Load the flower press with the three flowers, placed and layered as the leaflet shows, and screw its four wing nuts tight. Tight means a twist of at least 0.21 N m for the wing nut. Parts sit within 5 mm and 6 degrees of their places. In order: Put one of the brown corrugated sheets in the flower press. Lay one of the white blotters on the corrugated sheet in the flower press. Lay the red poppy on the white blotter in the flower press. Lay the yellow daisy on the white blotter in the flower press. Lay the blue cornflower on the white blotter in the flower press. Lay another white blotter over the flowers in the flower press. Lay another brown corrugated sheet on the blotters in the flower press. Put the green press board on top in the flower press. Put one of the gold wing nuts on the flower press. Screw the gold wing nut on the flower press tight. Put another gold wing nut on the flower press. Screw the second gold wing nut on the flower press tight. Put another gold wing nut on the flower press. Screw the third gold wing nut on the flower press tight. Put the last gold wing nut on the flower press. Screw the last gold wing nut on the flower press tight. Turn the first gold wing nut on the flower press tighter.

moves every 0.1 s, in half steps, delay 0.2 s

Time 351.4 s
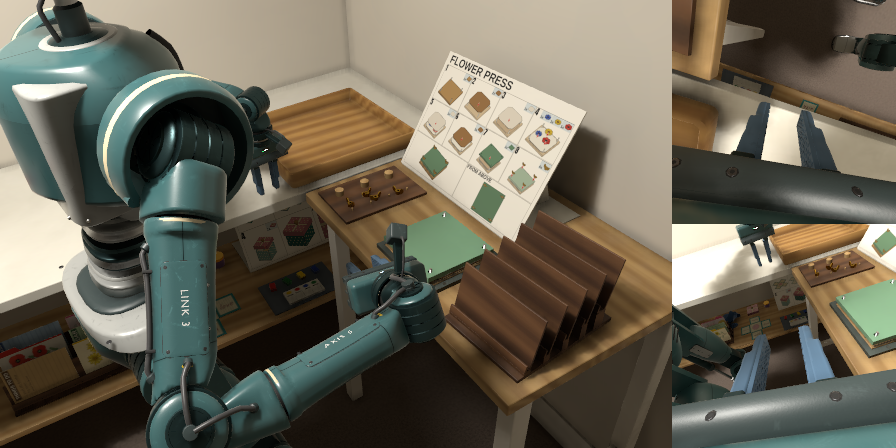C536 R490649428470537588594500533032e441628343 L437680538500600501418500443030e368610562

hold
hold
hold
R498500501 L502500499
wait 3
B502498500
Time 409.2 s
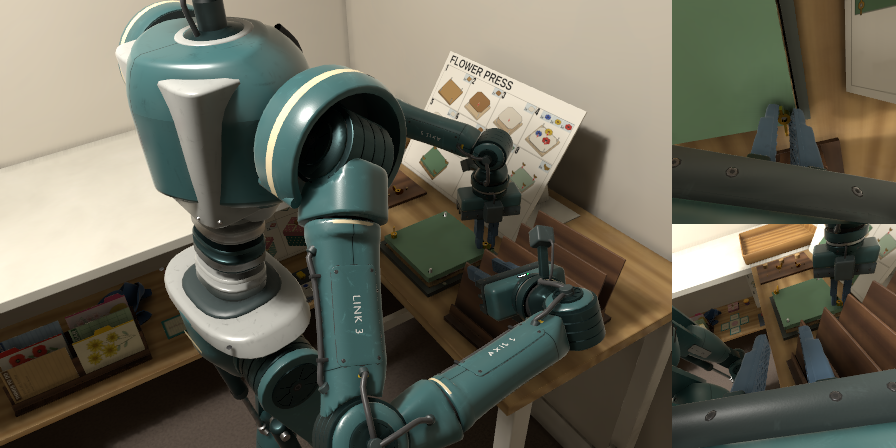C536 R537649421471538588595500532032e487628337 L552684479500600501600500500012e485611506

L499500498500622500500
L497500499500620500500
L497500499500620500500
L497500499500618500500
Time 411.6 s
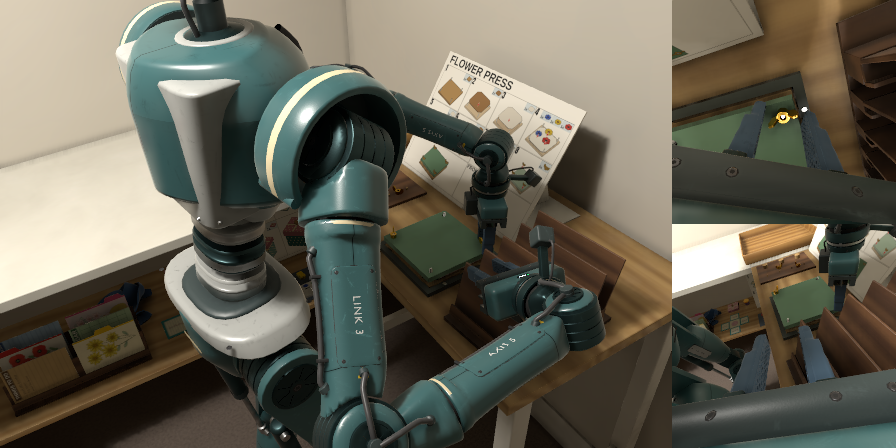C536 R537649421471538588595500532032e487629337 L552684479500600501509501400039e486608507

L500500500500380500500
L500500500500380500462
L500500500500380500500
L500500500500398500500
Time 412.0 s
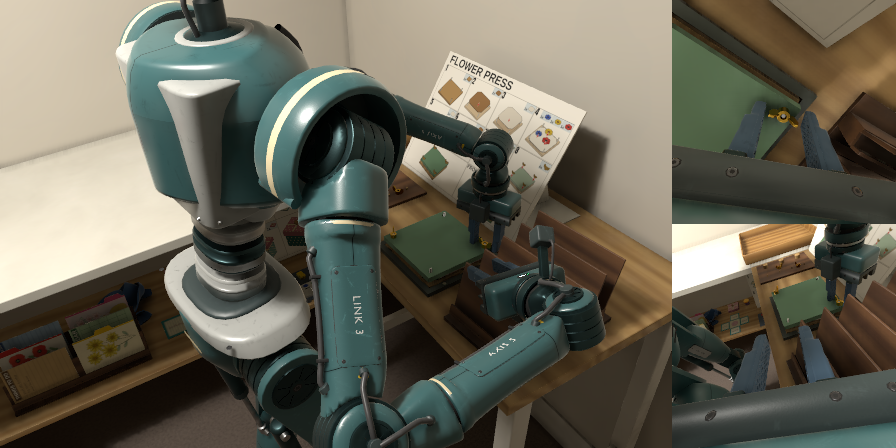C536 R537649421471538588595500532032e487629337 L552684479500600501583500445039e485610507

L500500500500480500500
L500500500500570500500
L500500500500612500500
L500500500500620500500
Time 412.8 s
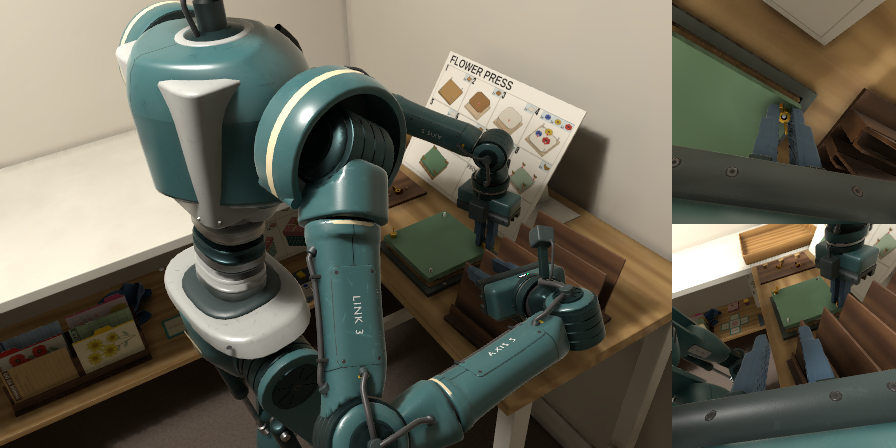C536 R537649421471538588595500532032e487629337 L552684479500600501565501424012e486609507

L500500500500620500500
L502500499500620500500
L501500497500618500500
L499500498500618500500
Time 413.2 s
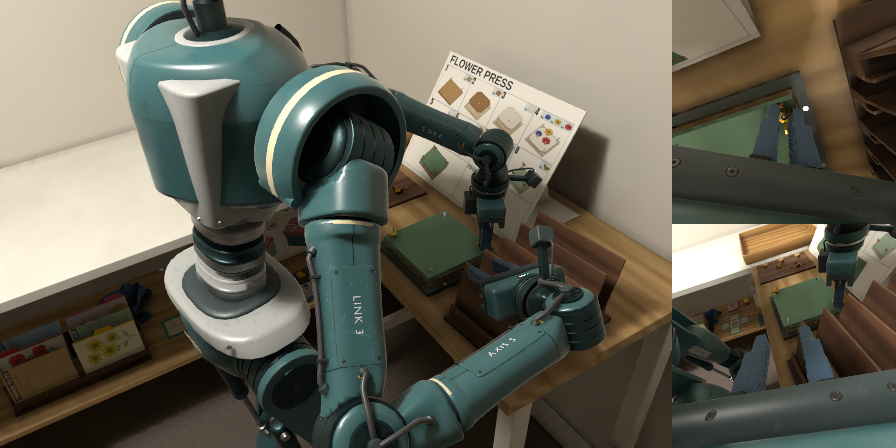C536 R537649421471538588595500532032e487629337 L552684479500600501481501402012e486607507

L499500498500620500500
L500500500500604500527
L500500500500520500500
L500500500500430500500
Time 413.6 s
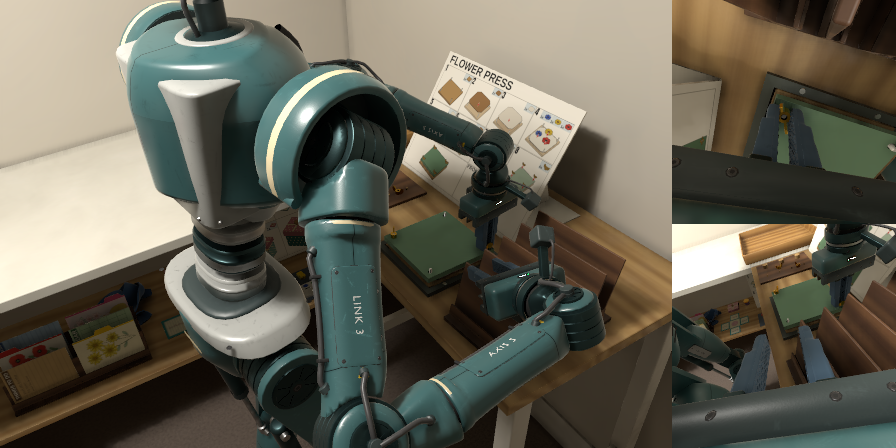C536 R537649421471538588595500532032e487629337 L552684479500600502412501453012e487606507

L500500500500390500500
L501500502500382500500
L501500502500380500500e493514497
L500500500500380500500
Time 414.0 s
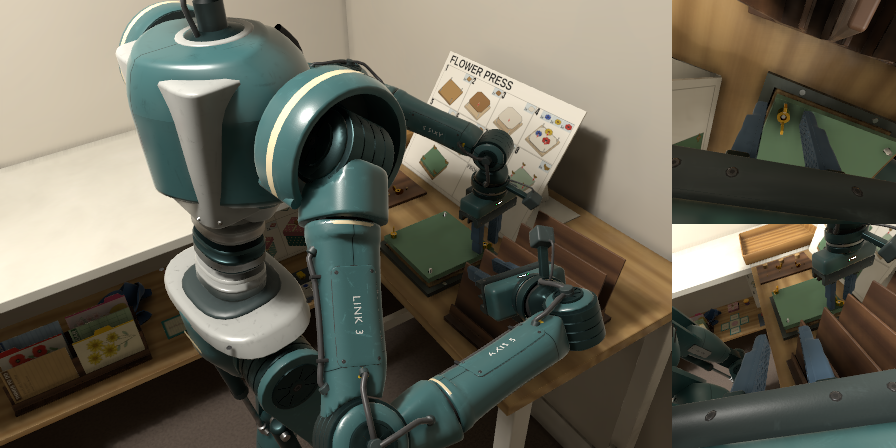C536 R537649421471538588595500532032e487629337 L552684479500600502427501431039e487606507

L498500501500380500500
L500500500500380500500
L500500500500382500500
L500500500500382500500
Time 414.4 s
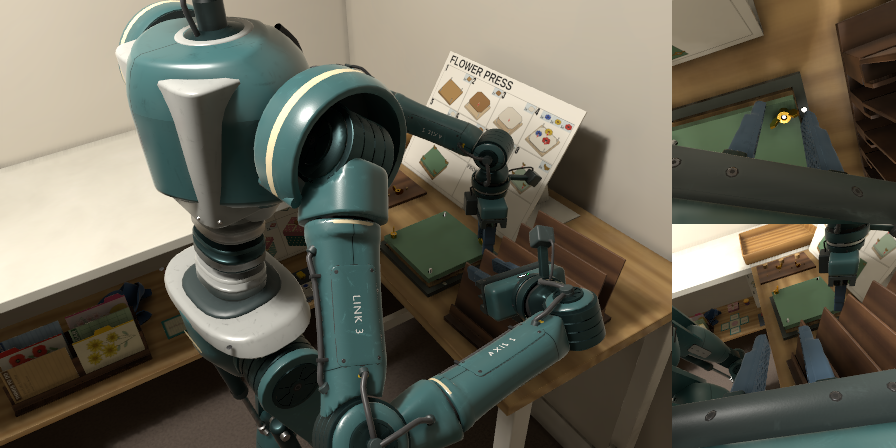C536 R537649421471538588595500532032e487628337 L552684479500600501509501400039e486608507

L501500502500382500500
L500500500500380500462
L500500500500380500500
L500500500500398500500
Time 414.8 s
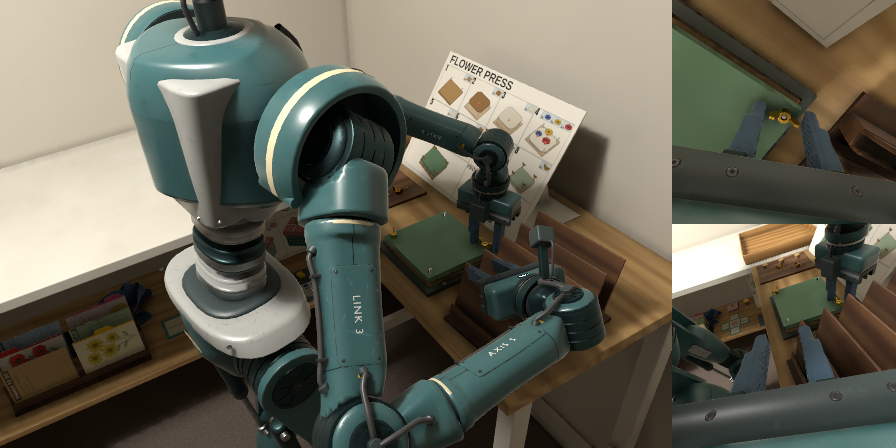C536 R537649421471538588595500532032e487628337 L552684479500600501583500444039e485610506

L500500500500478500500
L502500499500568500500
L500500500500610500500
L500500500500618500500
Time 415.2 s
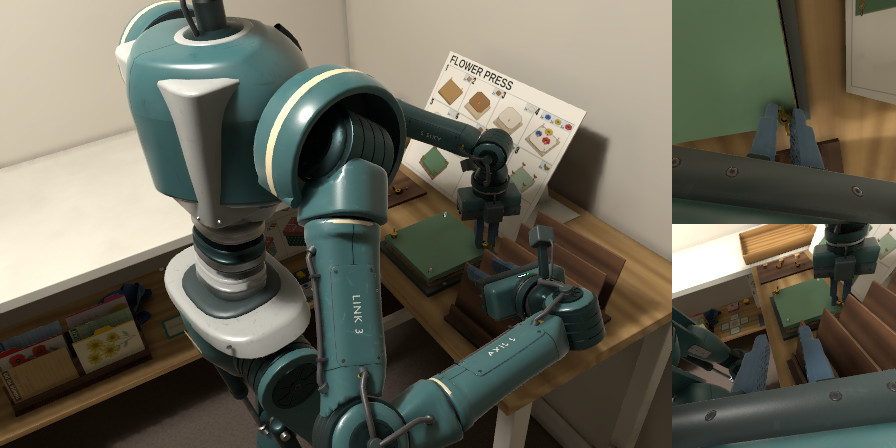C536 R537649421471538588595500532032e487628337 L552684479500600501600500501012e485611506

L498500501500616500500
L497500499500616500500
L497500499501618502500
L498500501501610502500
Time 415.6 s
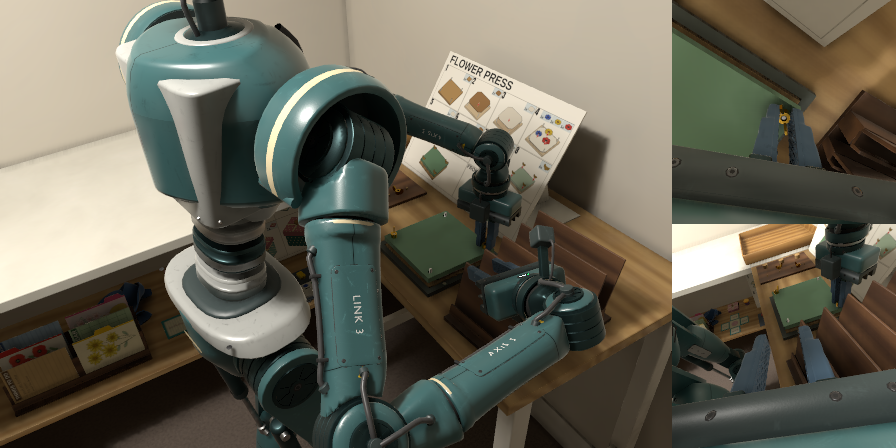C536 R537649421471538588595500532032e487628337 L552684479501600501567500426012e486609507

L498500501500570500500
L497500502500528500500
hold
hold
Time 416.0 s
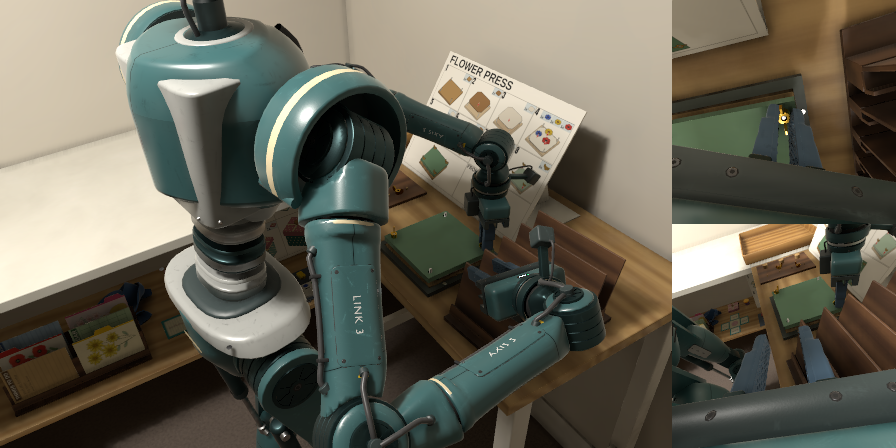C536 R537649421471538588595500532032e487628337 L553684479501600501502501400012e486607507

L497500502501538502500
L497500502503574501500
L497500502503586501500
L498500501500580500500
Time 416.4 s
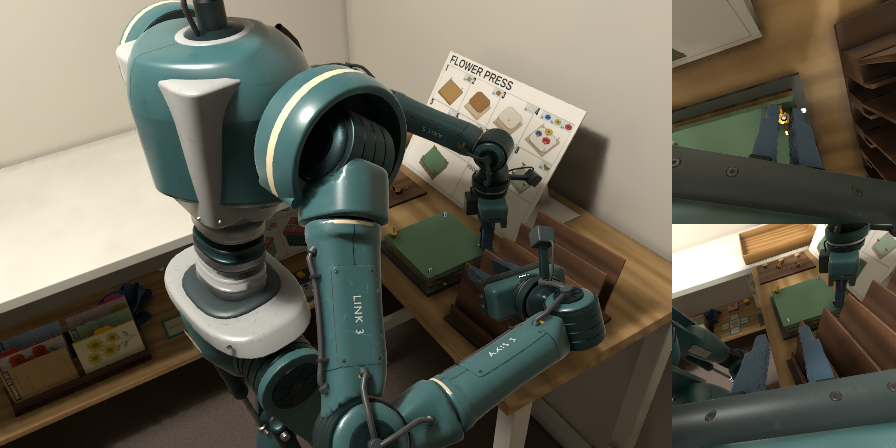C536 R537649421471538588595500532032e487628337 L553684479501600501490501401012e486607507

L498500501500552500500
hold
hold
hold
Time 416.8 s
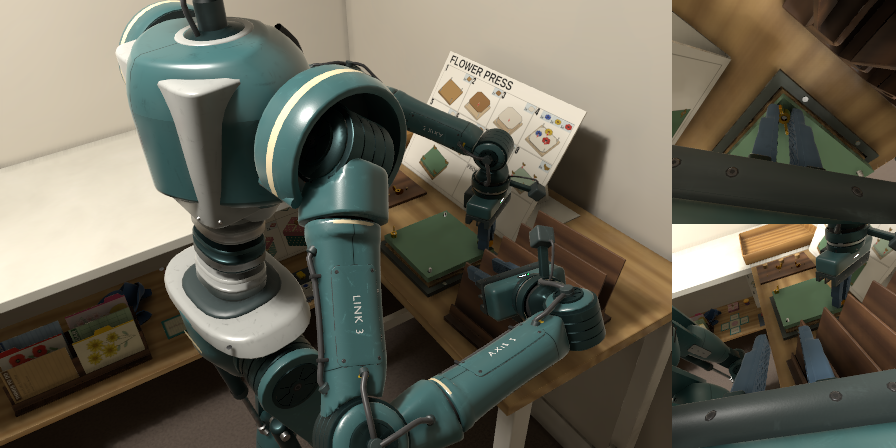C536 R537649421471538588595500532032e487628337 L552684479500600501442501419012e487606507

L498500501500550500500
L498500501500590500500
L498500501502568499500
hold
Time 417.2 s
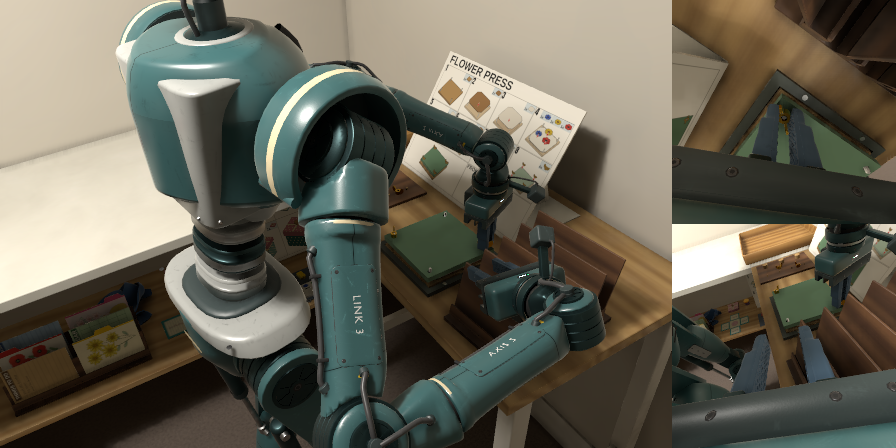C536 R537649421471538588595500532032e487628337 L552684479500600501431501428012e487606507

L498500501500508500500
hold
hold
L498500501500550500500
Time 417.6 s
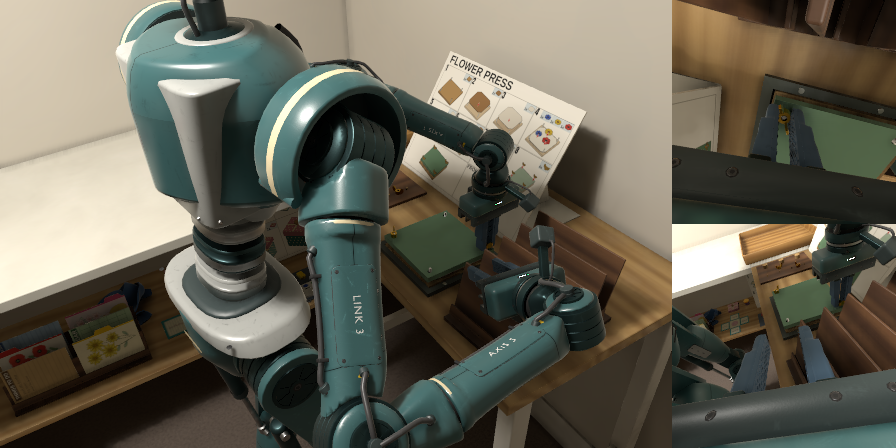C536 R537649421471538588595500532032e487628337 L552684479500600501413501451013e487606507

L498500501500588500500
L498500501500568500500
hold
hold
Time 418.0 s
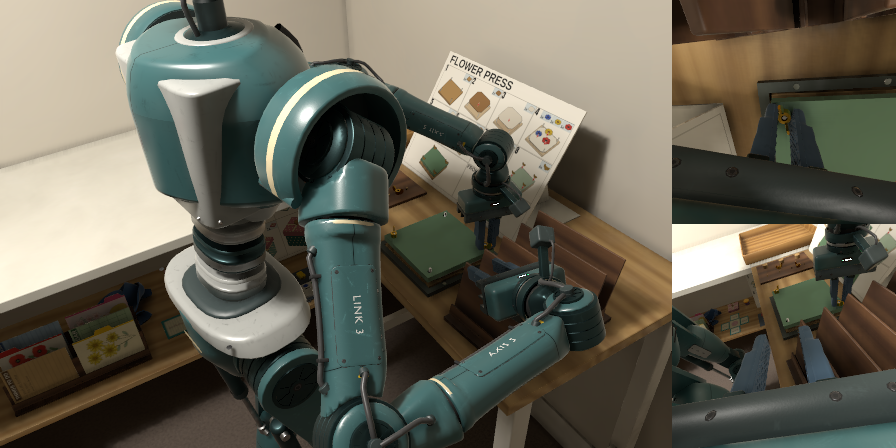C536 R537649421471538588595500532032e487628337 L552684479500600501401501485016e487605507

hold
L498500501501520502500
L498500501501532502500
L498500501500526500500
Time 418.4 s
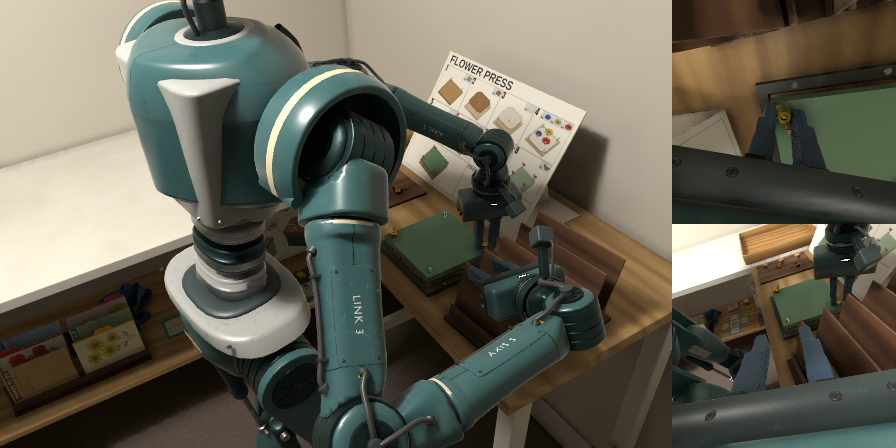C536 R537649421471538588595500532032e487628337 L552684479500600501401500490017e487605507

hold
L500500500
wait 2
L500500500500508500510
L500500500500508500509
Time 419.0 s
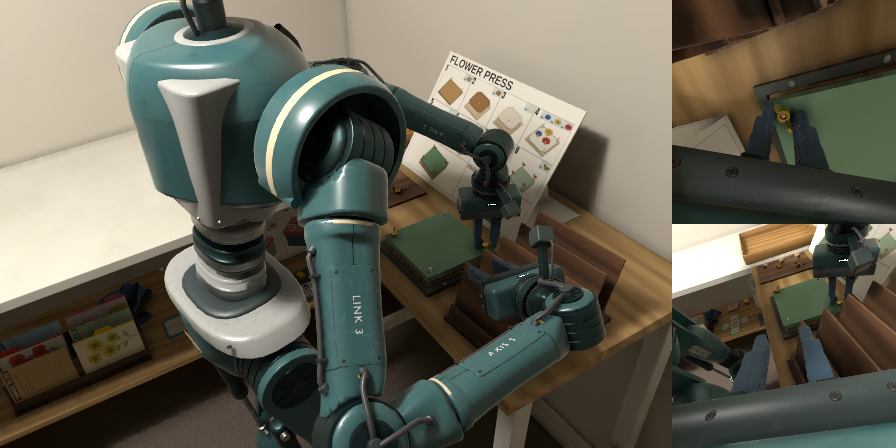C536 R537649421471538588595500532032e487628337 L552684479500600501400500500020e487605507

hold
hold
L500496500
L498474501500498500500
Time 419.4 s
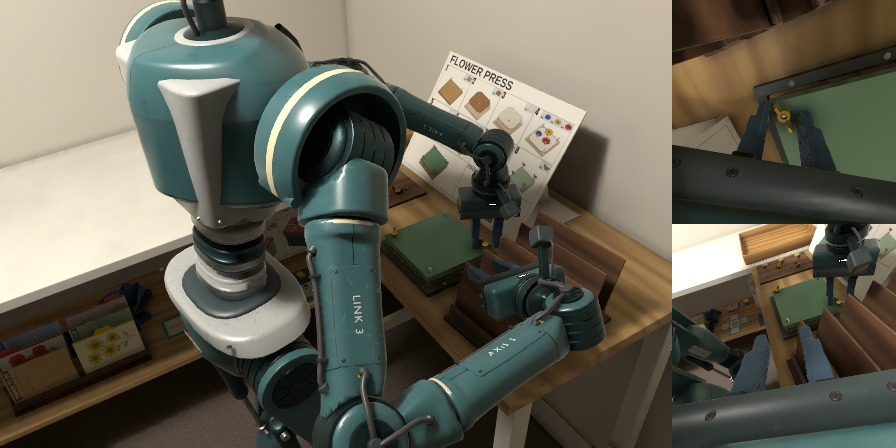C536 R537649421471538588595500532032e487628337 L552684479500600501400500503029e487605507

L492452510498490501500
L474456542498478501500
L454474578500468500500
L440490601500462500500e441496607
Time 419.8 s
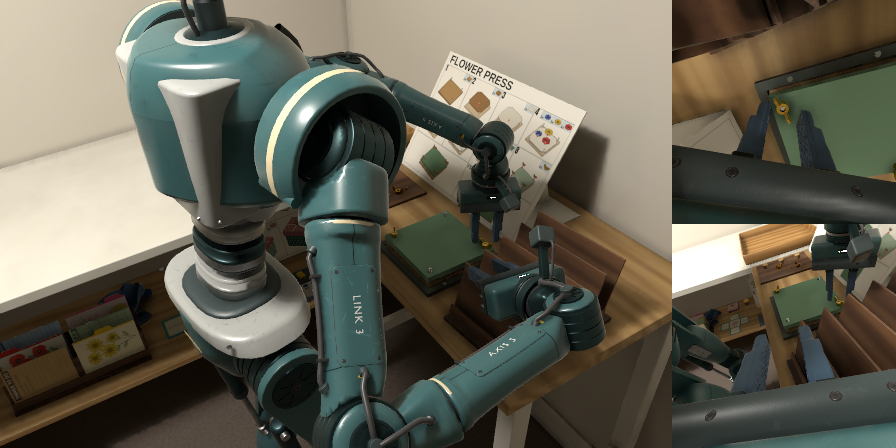C536 R537649421471538588595500532032e487628337 L552679480500600501400500500029e487602511

L435498611498458501500e429502602
L433500612498456501500
L432500610501456502500
L431504613501458502500
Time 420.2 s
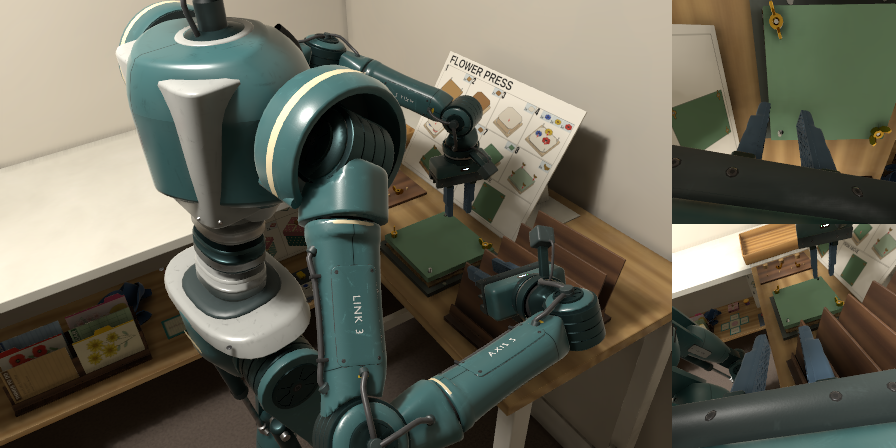C536 R537649421471538588595500532032e487628337 L540675499500600500404500473029e475600533

L433508612500458500500
L434516609500458500500
L439520599501462502500
L453520576499470503500
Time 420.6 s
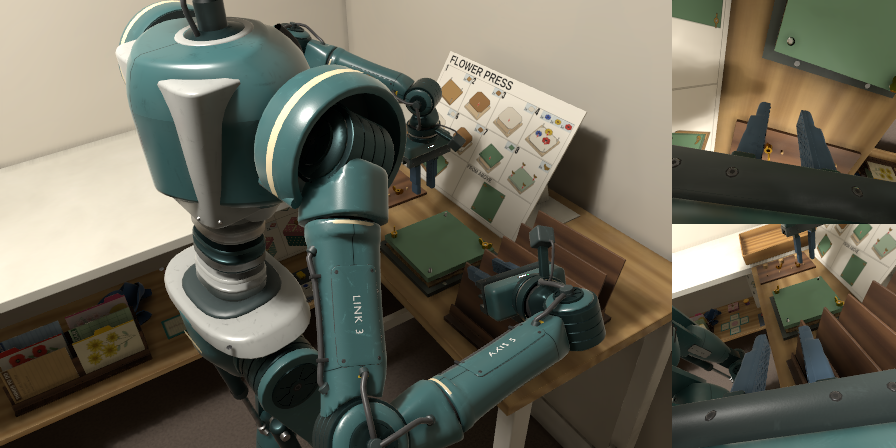C536 R537649421471538588595500532032e487628337 L525676524501600500418501443029e457599549

L469516552500478500500
L485508528
L495502508500498500500
L500500500
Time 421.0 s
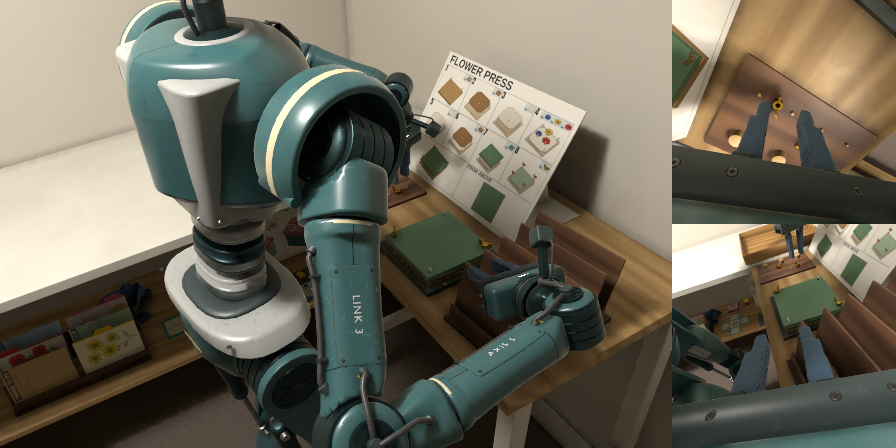C536 R537649421471538588595500532032e487628337 L514680541500600500433500426029e445600555

hold
L500502500500500500480
L503516501
L504532502
L503534501
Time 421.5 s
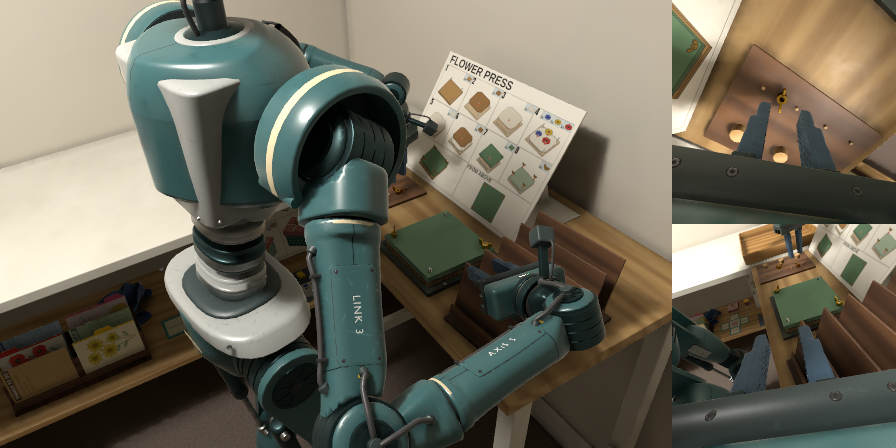C536 R537649421471538588595500532032e487628337 L513680542500600500434500425029e444600556

L501528502
L501524502
L500520500
L500512500
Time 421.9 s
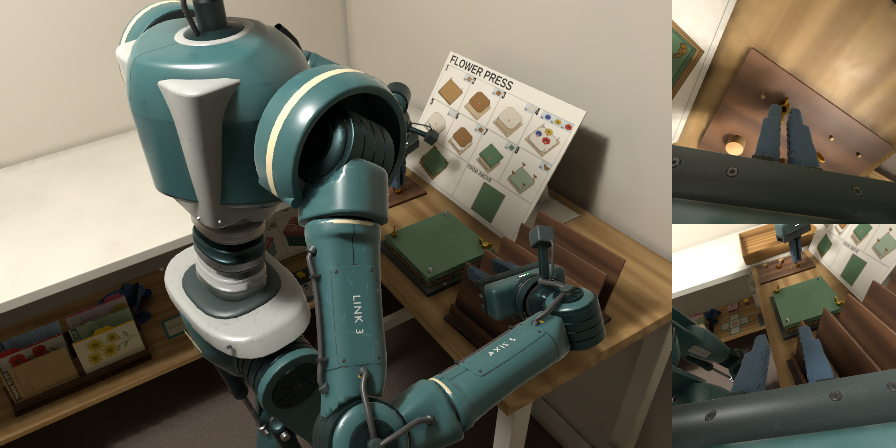C536 R537649421471538588595500532032e487628337 L514687542500600500434500425009e445603554

hold
L500502500500500500492
hold
hold
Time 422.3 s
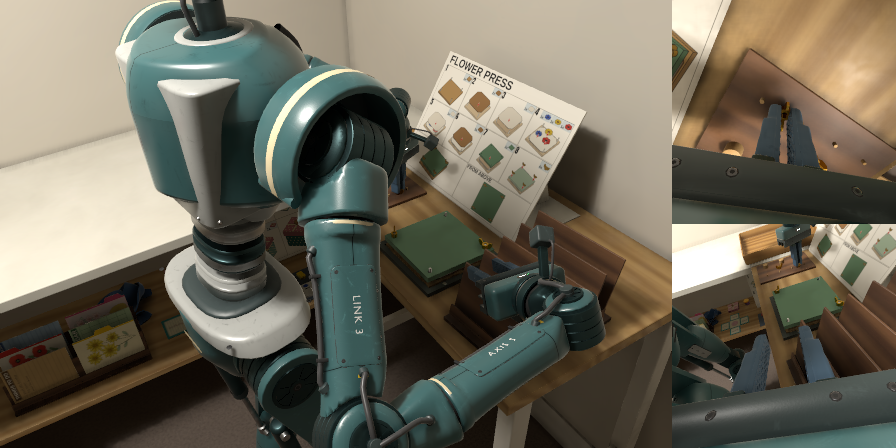C536 R537649421471538588595500532032e487628337 L514689542500600500434500425009e446604553

hold
hold
hold
L501474497500484500500
L503448493500464500500
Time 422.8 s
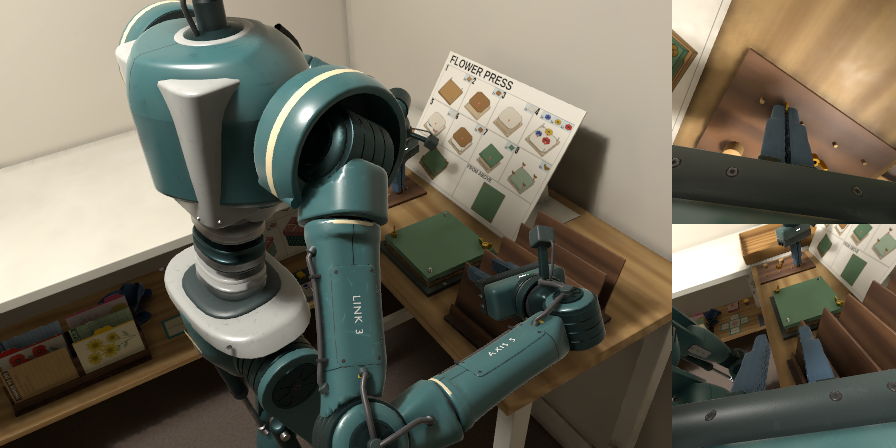C536 R537649421471538588595500532032e487628337 L514689542500600500434500425002e446604553

L511440484501440502500
L521450469499418503500
L528464457498404501500
L531474451500396500500
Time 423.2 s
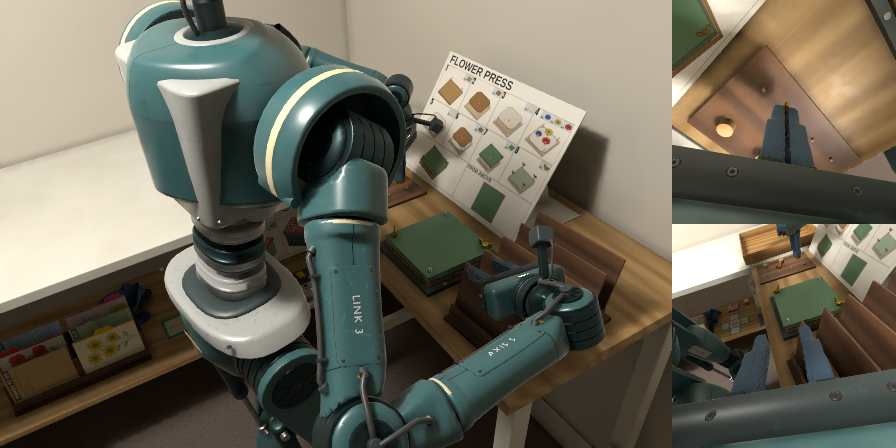C536 R537649421471538588595500532032e487628337 L515680540500600501463500407002e445601554

L532480445501390502500
L535482446499390503500
L535488446500390500500
L533494447500392500500e537510472
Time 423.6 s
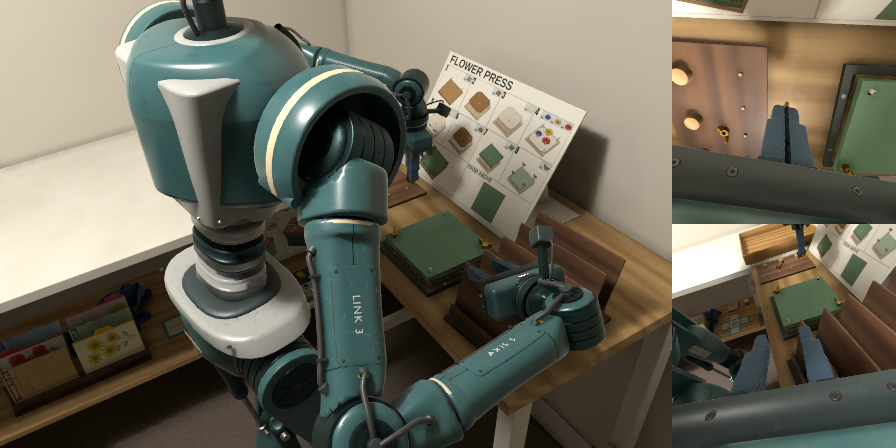C536 R537649421471538588595500532032e487628337 L522674529500600500540501408002e452602551

L533498447500392500500
L535502446500392500500
L534508444500396500500
L531512448498402501500
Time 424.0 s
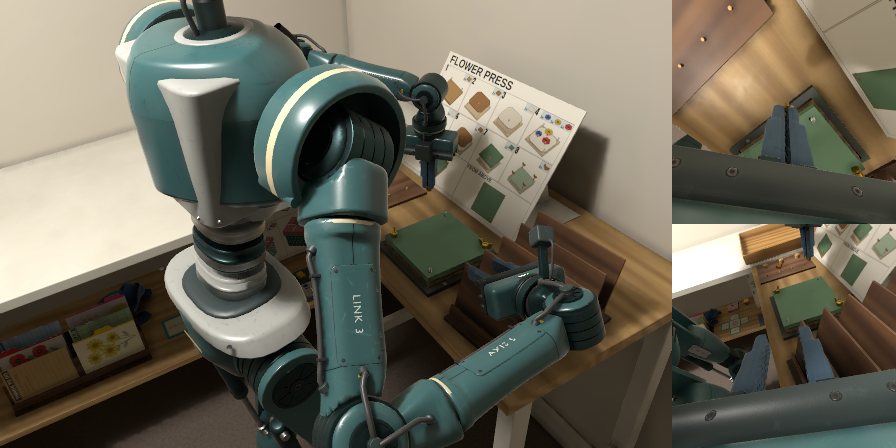C536 R537649421471538588595500532032e487628337 L530673517500600500594500466002e460605545

L528524454498426501500
L523532465500456500500
L512522478500478500500
hold
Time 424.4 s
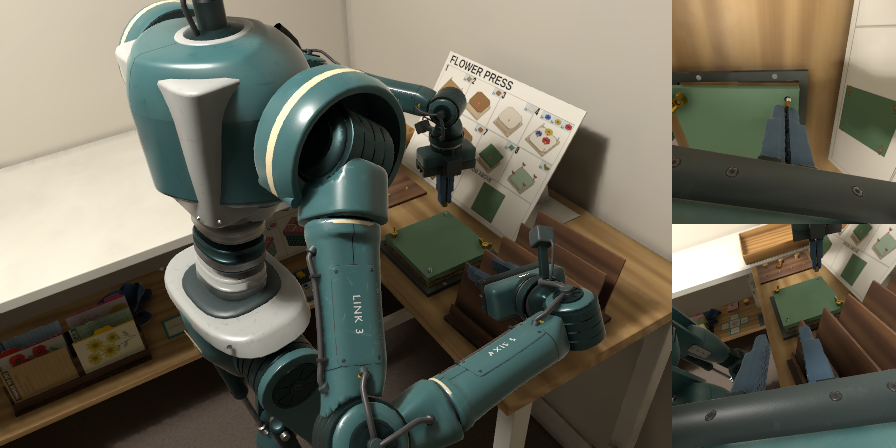C536 R537649421471538588595500532032e487628337 L536677506499600500596501528002e467610536

hold
L498506515502500499500
L497510525
L495512519503500501500
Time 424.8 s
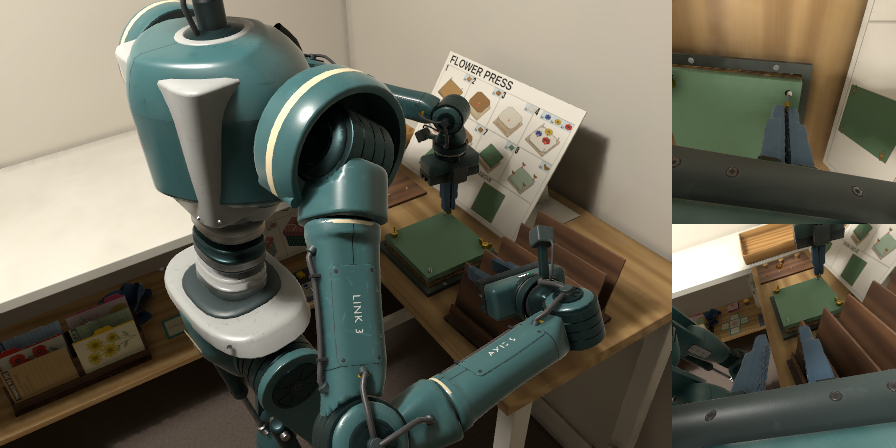C536 R537649421471538588595500532032e487628337 L537679505500600500594500533002e469612533

L499510506
L500512500
L500512500
L500508500
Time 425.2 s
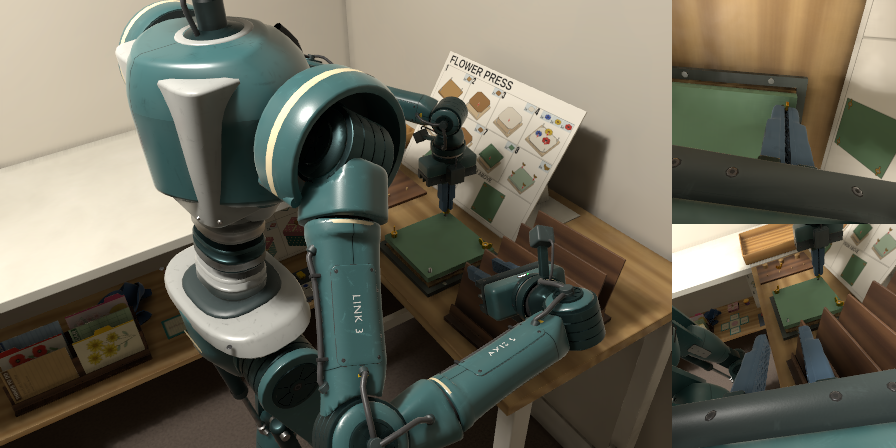C536 R537649421471538588595500532032e487628337 L537681508500600502594500534002e468612534

hold
hold
L500506500500546500500
L500506500500592500500
L500506500500610500500
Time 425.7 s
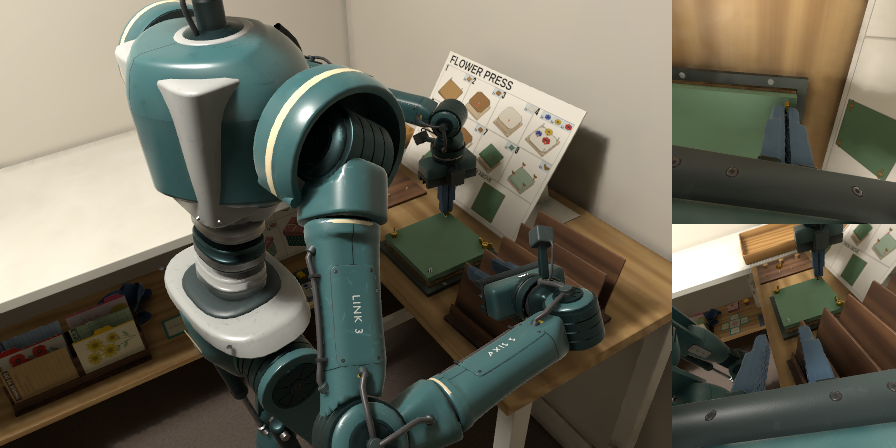C536 R537649421471538588595500532032e487628337 L537682508500600502594500534002e468613533

L500506500500610500500
L500506500500610500500
L500506500500612500500
L500506500500612500500
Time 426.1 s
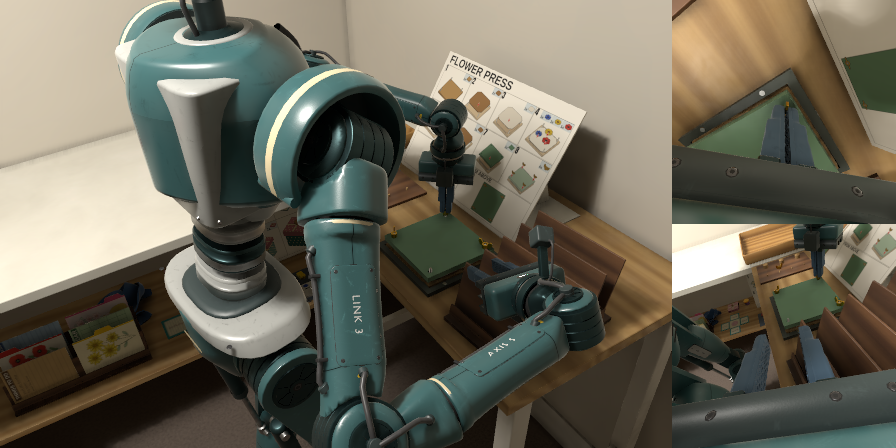C536 R537649421471538588595500532032e487628337 L537682508500600502592500461002e469610534

L500506500500612500500
L500506500501612502500
L500506500501610502500
L500506500500610500500
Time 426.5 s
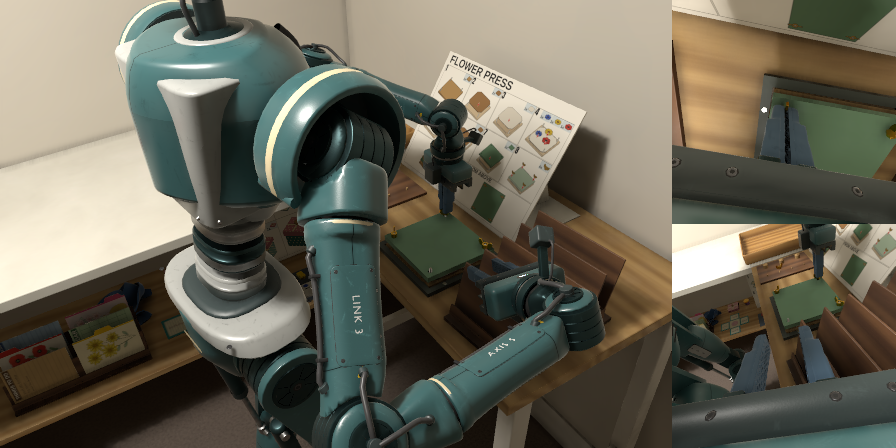C536 R537649421471538588595500532032e487628337 L537682508500600501533501406002e470607535

L500506500500612500500
L500506500500612500500
L500506500501612502500
L500506500501612502500
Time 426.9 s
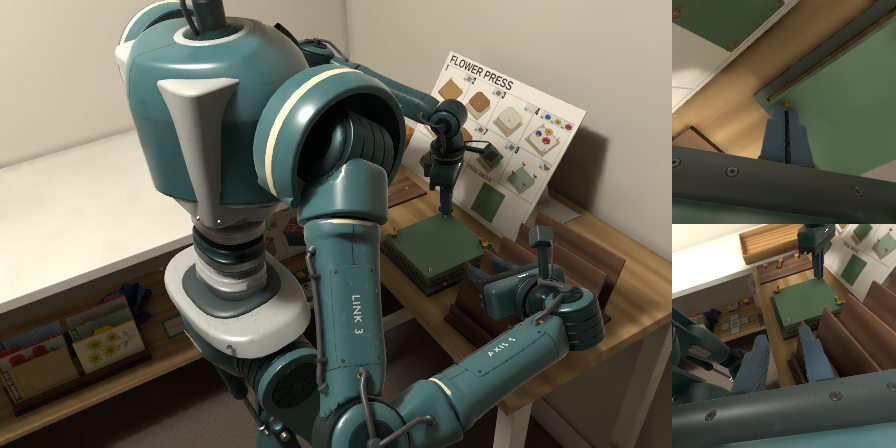C536 R537649421471538588595500532032e487628337 L537682508500600502454502411002e471604535

L500506500500598500536
L500506500500516500500
L500506500500430500500
L500506500500388500500
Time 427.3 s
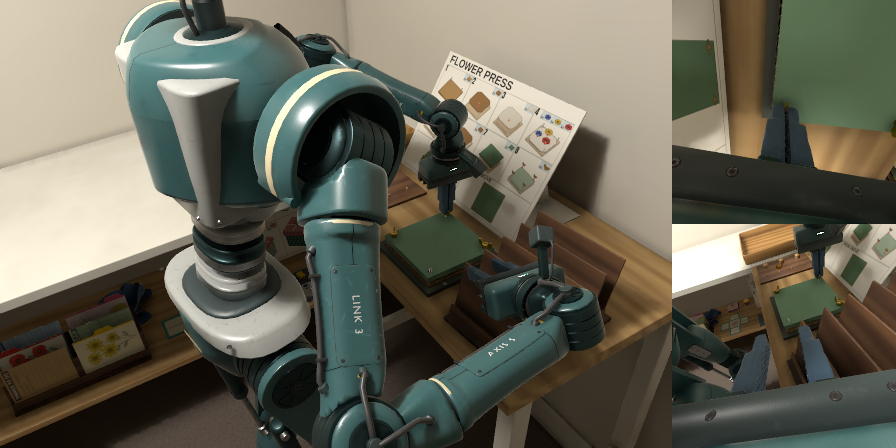C536 R537649421471538588595500532032e487628337 L537682508500600501404501471002e472602536

L500506500500380500500
L500506500500380500500
L499508498498380501500
L499508498500378500500
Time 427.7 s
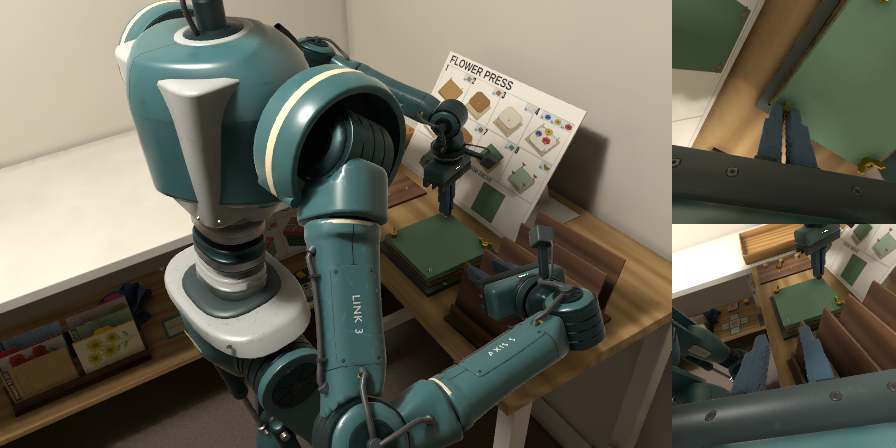C536 R537649421471538588595500532032e487628337 L537682508500600502444502417010e471604535

L500504500502380499500
L500504500500380500500
L501504502499380498500
L500506500500382500500
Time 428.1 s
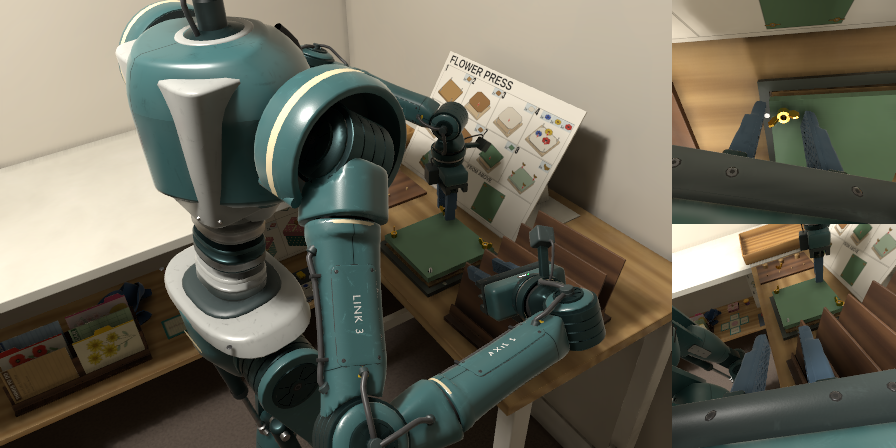C536 R537649421471538588595500532032e487628337 L537683508500600502530502405038e471607534

L500504500500380500462
L500502500500382500500
L499500503502396499500
L500500500500480500500
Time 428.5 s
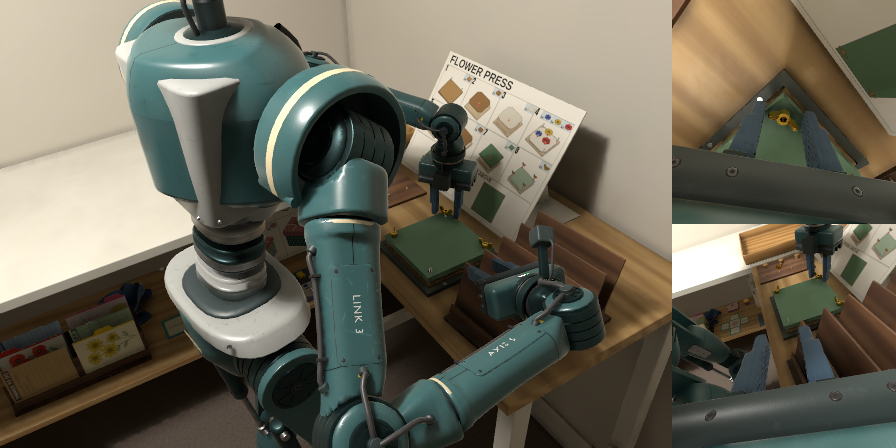C536 R537649421471538588595500532032e487628337 L537684508500600501593500464037e469611533

L502500499500570500500
L500500500500612500500
L500500500500620500500
L499500498500620500500
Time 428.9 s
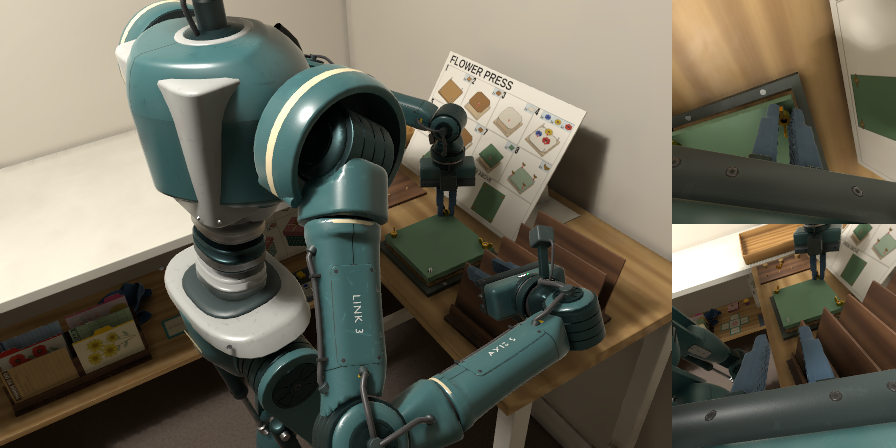C536 R537649421471538588595500532032e487628337 L537684508500600501598500481012e469611533

L499500498500620500500
L499500498500620500500
L500500500500620500500
L500500500500620500500
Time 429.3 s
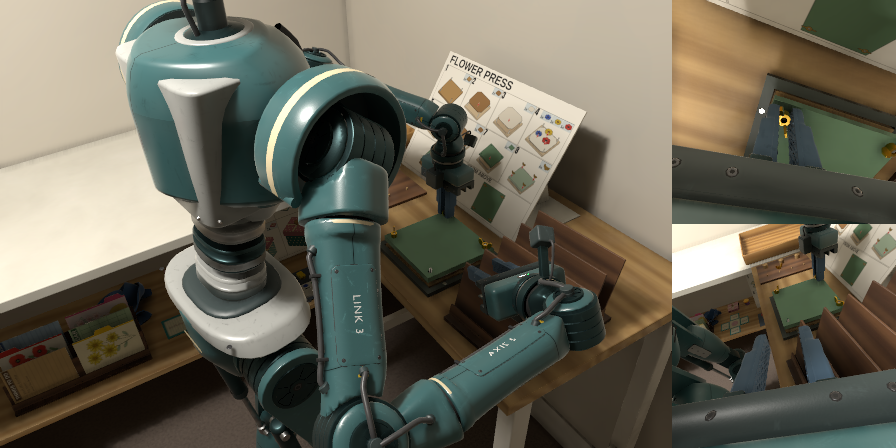C536 R537649421471538588595500532032e487628337 L537684508500600501546501411012e470608534

L500500500500620500500
L498500501500620500500
L498500501500620500500
L500500500500620500500
